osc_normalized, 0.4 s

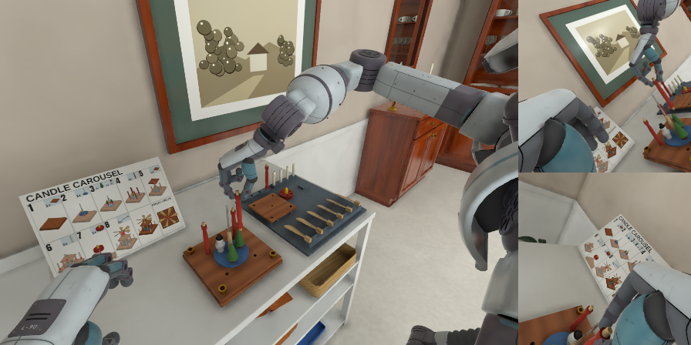R 656 221 276, 3 1 -100, 87 50 3, 3, tips 21 41 152, 24 74 154, 9 55 79. L 559 600 295, 37 -35 -86, -61 60 -51, 62, tips 22 -17 153, 30 -99 154, 6 -99 154. Camera 224 640 664, 56 -68 -47, -77 -63 -2

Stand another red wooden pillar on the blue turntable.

[-0.079, 0.415, -0.295, 0.000, 0.000, 0.000, 1.00, 0.010, 0.005, 0.004, 0.000, 0.000, 0.000, 0.000, 0.006, 0.001, 0.001, 0.000, 0.000, 0.000, 0.000, 0.000, -0.04, 0.000, 0.000, 0.000, 0.000, 0.000, 0.000, 0.000, 0.000, 0.000]
